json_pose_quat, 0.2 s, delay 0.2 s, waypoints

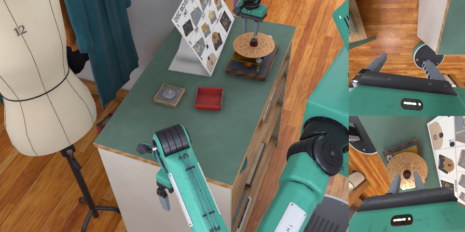R 544 -287 178, -1 0 -100, 100 5 -1, 36. L 348 488 224, 0 0 -100, 0 -100 0, 110. Base. Camera -75 965 1209, 44 -52 -73, -82 -57 -9
{"right": {"position": [0.544, -0.287, 0.178], "rotation": [0.003, -0.690, -0.724, 0.002], "gripper": 0.036}, "left": {"position": [0.348, 0.488, 0.224], "rotation": [0.001, 1.000, 0.000, -0.001], "gripper": 0.110}, "base": [0.000, 0.000, 0.000]}

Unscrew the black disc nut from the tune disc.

{"right": {"position": [0.540, -0.320, 0.153], "rotation": [0.004, -0.783, -0.622, 0.003]}}
